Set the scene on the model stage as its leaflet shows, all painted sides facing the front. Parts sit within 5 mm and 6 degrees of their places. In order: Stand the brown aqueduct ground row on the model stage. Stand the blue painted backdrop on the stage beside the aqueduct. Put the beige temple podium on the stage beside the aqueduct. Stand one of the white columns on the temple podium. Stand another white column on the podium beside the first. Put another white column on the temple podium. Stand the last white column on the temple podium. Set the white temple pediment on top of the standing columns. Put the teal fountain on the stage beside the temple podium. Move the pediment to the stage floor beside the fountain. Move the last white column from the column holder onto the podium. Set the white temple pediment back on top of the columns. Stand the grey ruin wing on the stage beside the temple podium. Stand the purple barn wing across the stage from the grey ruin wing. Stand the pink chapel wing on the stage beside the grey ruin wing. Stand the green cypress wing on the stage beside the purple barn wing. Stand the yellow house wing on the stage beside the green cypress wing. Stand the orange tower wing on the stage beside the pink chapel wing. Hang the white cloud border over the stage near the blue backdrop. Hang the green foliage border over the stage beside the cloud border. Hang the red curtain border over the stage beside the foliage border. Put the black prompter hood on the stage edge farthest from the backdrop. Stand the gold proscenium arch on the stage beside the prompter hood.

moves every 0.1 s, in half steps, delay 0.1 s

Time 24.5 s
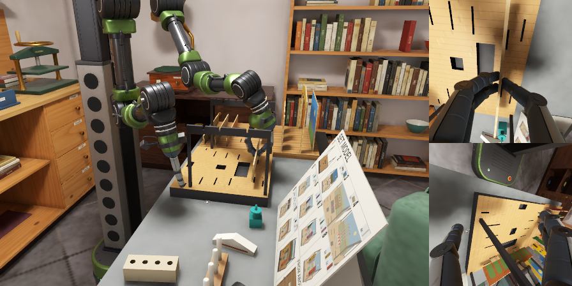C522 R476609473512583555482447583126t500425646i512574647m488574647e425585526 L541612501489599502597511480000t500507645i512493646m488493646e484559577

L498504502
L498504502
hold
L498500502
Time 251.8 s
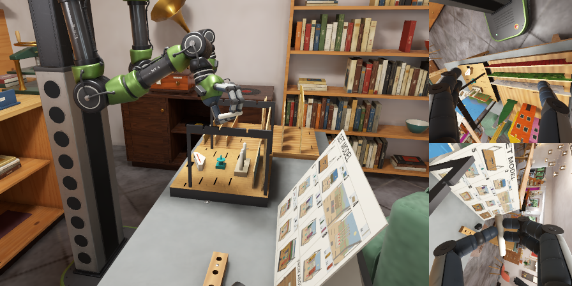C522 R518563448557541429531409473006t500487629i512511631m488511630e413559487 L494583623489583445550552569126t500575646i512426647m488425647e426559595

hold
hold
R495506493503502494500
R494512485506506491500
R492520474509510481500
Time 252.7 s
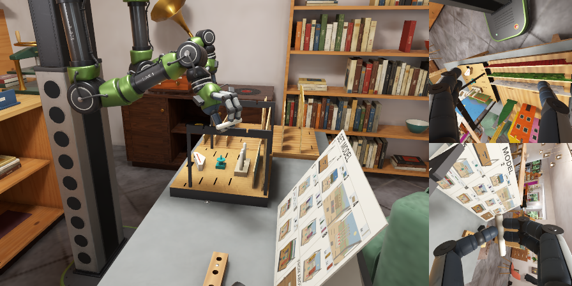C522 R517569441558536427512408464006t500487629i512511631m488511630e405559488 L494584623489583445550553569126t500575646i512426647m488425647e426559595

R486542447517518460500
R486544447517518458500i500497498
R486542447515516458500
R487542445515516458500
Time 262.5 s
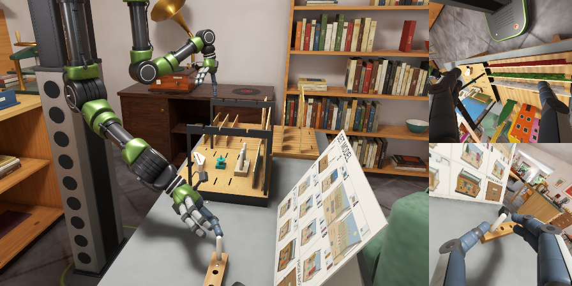C522 R502619401554529421450435442031t500476646i512523647m488525647e404559489 L494584623489583445550552569126t500575646i512426647m488425647e426559595

R499494494493486545500t500504500i500496500m500494500
R499492494493484545500t500508498i500495498m500495498
R499492494493482545500t500502500i500498500m500497500
R499492494493482543500m500499500
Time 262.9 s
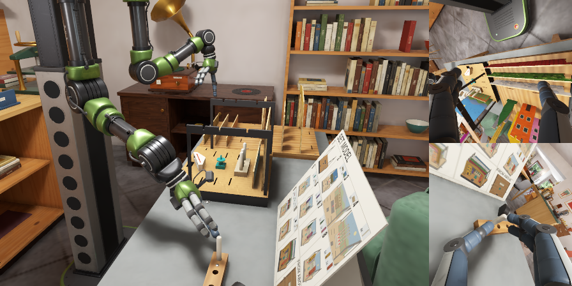C522 R502618400553540425475423442019t500482645i512518646m488519646e406559487 L494584623489583445550552569126t500575646i512426647m488425647e426559595

R501492496493482543500
R501492496493480543500
R503492496493478543500
R501494496493476541500
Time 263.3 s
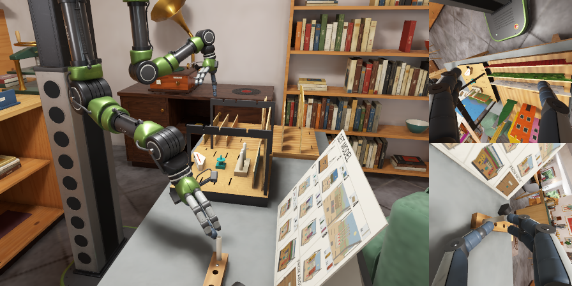C522 R503617400550550429503417444022t500480646i512519647m488519647e410559484 L494584623489583445550552569126t500575646i512426647m488425647e426559595

R501492496493476541500
R501494496494476539500
R503492496494474539500
R503494496496472540500
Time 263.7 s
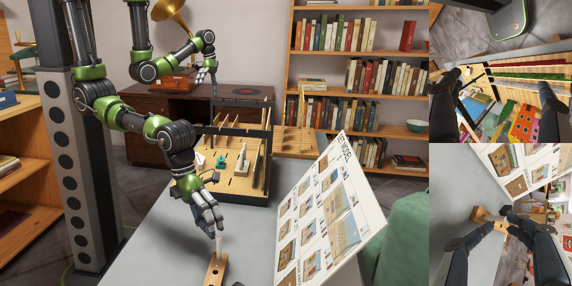C522 R503616399547559434531419450022t500480646i512519647m488519647e415559481 L494584623489583445550552569126t500575646i512426647m488425647e426559595

R503494494496472538500
R501496494496472538500
R501494496496470538500
R501494496496470536500
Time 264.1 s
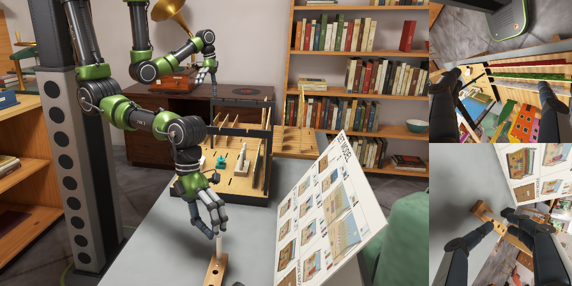C522 R504616398544567440557428460022t500480646i512519647m488519647e421557477 L494584623489583445550552569126t500575646i512426647m488425647e426559595

R501494496496468536500
R501496496497468534500
R503494496499466534500
R501494496499466534500
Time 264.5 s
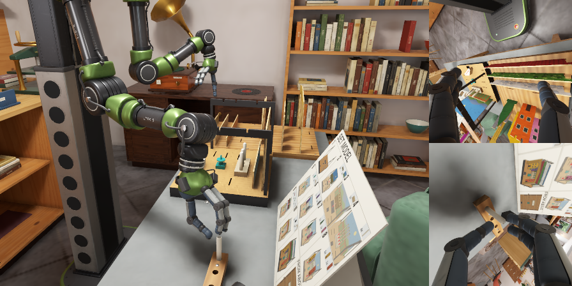C522 R504616398540575447577441474022t500480646i512519647m488519647e425556474 L494584623489583445550552569126t500575646i512426647m488425647e426559595

R503494494499466532500
R501496496499464532500
R501494496499464530500
R501494496499462530500
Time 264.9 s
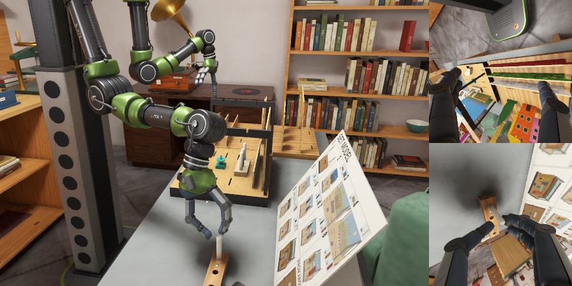C522 R504615397535582455590457493022t500480646i512519647m488519647e430555471 L494584623489583445550552569126t500575646i512426647m488425647e426559595

R503494496500462528500
R503496496501462529500
R503496496502460527500
R501494494502460525500
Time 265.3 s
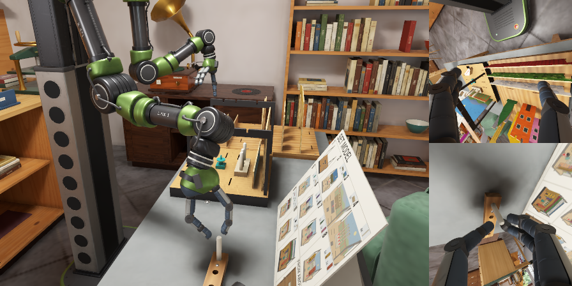C522 R505614397530588463595473514022t500480646i512519647m488519647e434553469 L494583623489583445550552569126t500575646i512426647m488425647e426559594

R501494494502460525500
R501494494502460523500
R501496496504458523500
R501496496504458523500
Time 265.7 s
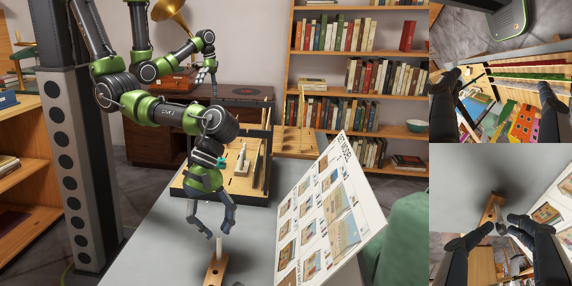C522 R505614396525593472592486537022t500480646i512519647m488519647e436552467 L494583623489583445550552569126t500575646i512426647m488425647e426559594

R501494496505458521500
R503494496505456519500
R501496496505456519500
R501496496505456517500
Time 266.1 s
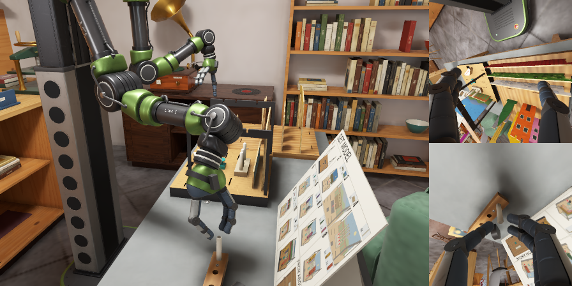C522 R506613395520596481580495560022t500480646i512519647m488519647e438551466 L494584623489583445550552569126t500575646i512426647m488425647e426559594

R501496496508456515500
R501494494508456515500
R501494494508456513500
R503494494508456513500
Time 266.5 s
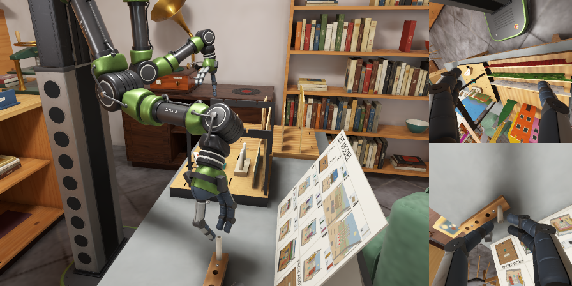C522 R506613395514598490562499578022t500480646i512519647m488519647e439550464 L494583623489583445550552569126t500575646i512426647m488425647e426559594

R501496496510454512500
R501496496510454512500
R501496496513454510500
R503496496513456508500
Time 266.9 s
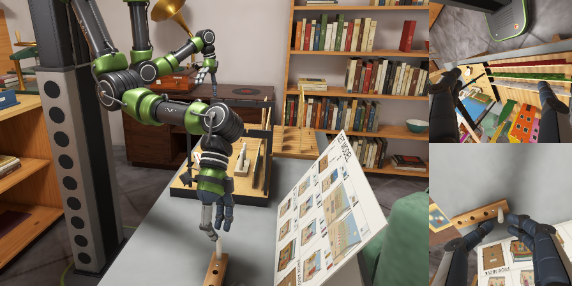C522 R506613394508600499539497592022t500480646i512519647m488519647e440550463 L494583623489583445550552569126t500575646i512426647m488425647e426559594

R503496496513456508500
R501496496513456506500
R501496496513456506500
R501496496512460504500
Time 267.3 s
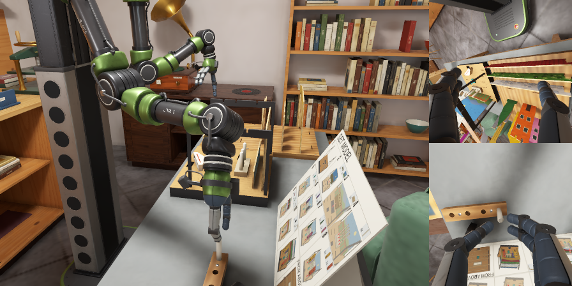C522 R507612394503600509513491599022t500480646i512519647m488519647e440548460 L494583623489583445550552569126t500575646i512426647m488425647e426559594

R501496496510466502500
R498496498508474501500
R498496498506482499500
hold
